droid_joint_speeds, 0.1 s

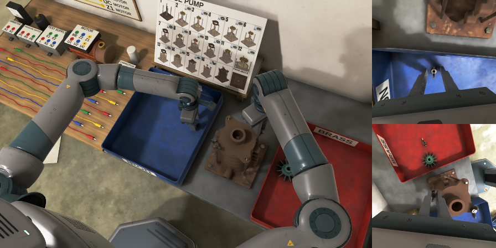R joints 98 33 -93 85 -84 92 -16, 683 -199 1037, 0 0 -100, -93 37 0, 17. L joints 81 19 -97 84 82 -79 -3, 651 61 840, 0 0 -100, -93 -37 0, 42. Torso joints 719. Base. Camera 272 -333 1980, 28 33 -90, 57 -81 -12

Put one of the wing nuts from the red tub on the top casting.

[0.00, 0.00, 0.00, 0.02, 0.00, 0.00, 0.02, 0.67, 0.00, 0.00, 0.00, 0.00, 0.00, 0.00, 0.00, 0.67, 0.000, 0.000, 0.000, 0.00]
